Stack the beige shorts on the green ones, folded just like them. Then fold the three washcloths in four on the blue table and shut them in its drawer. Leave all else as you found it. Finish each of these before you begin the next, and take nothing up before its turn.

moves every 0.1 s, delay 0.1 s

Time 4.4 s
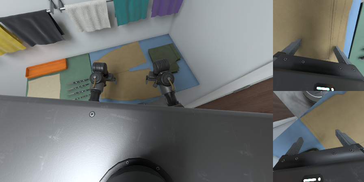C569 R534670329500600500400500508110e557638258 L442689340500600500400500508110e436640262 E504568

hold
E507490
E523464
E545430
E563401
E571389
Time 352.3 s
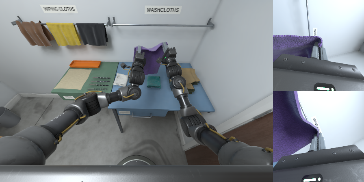C551 R546578415481463591514407465003e572626294 L505577399508470595519407469004e441605313 E500550

hold
hold
hold
hold
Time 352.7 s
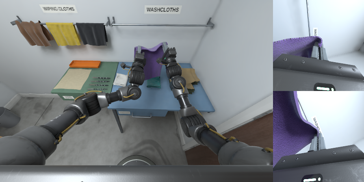C551 R546578415481463591514407465003e572626294 L505577399508470595519407469004e441605313 E500550

hold
hold
hold
hold
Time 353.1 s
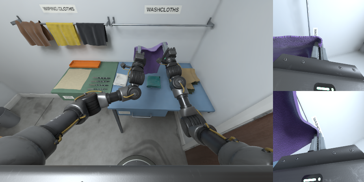C551 R546578415481463591514407465003e571626293 L505577399508470595519407469004e441605313 E500550

hold
hold
hold
hold
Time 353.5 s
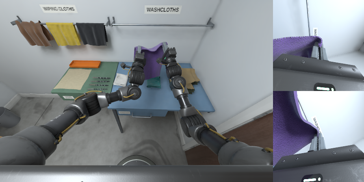C551 R546578415481463591514407465003e572626294 L505577399508470595519407469004e441605313 E500550

hold
hold
hold
hold
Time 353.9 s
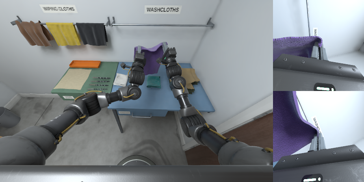C551 R546578415481463591514407465003e572626294 L505577399508470595519407469004e441605313 E500550

hold
hold
hold
hold
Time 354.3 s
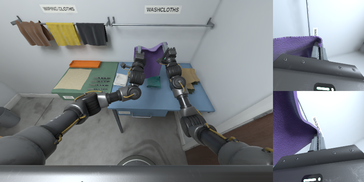C551 R546578415481463591514407465003e572626294 L505577399508470595519407469004e441605313 E500550

hold
hold
hold
hold
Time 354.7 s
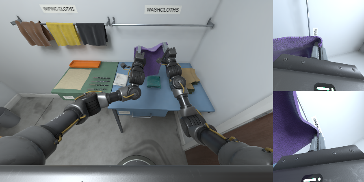C551 R546578415481463591514407465003e572626294 L505577399508470595519407469004e441605313 E500550

hold
hold
hold
hold
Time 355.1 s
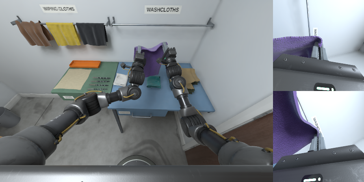C551 R546578415481463591514407465003e572626294 L505577399508470595519407469004e441605313 E500550

hold
hold
hold
hold
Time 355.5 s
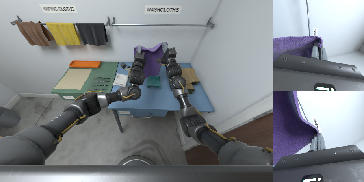C551 R546578415481463591514407465003e572626294 L505577399508470595519407469004e441605313 E500550

hold
hold
hold
hold
